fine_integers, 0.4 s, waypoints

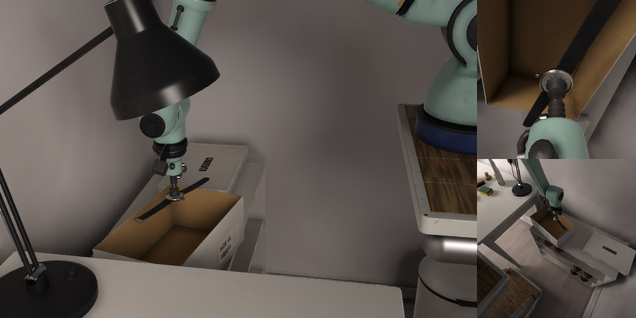R 817 -134 158, 0 0 -100, 95 30 0, 0. Camera 469 877 703, 18 -90 -40, -98 -19 -2
81721,-13425,15761,18574,25326,-74,0

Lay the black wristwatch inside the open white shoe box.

80877,-9653,15640,15886,27089,-81,0
